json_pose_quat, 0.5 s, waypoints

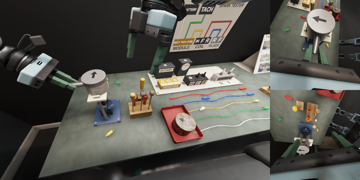R 468 -70 328, -11 21 -97, -90 -44 1, 110. L 507 187 231, 1 -65 -76, -100 -1 0, 19. Base. Head -9 46. Camera 213 -12 470, 68 -11 -72, -15 -99 0
{"right": {"position": [0.468, -0.070, 0.328], "rotation": [0.062, -0.841, 0.527, 0.105], "gripper": 0.110}, "left": {"position": [0.507, 0.187, 0.231], "rotation": [0.242, 0.667, -0.659, 0.248], "gripper": 0.019}, "base": [0.000, 0.000, 0.000], "head": [-0.155, 0.807]}

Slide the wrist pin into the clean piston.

{"right": {"rotation": [0.063, -0.841, 0.527, 0.105]}, "left": {"position": [0.507, 0.164, 0.231], "gripper": 0.000}, "head": [-0.154, 0.806]}
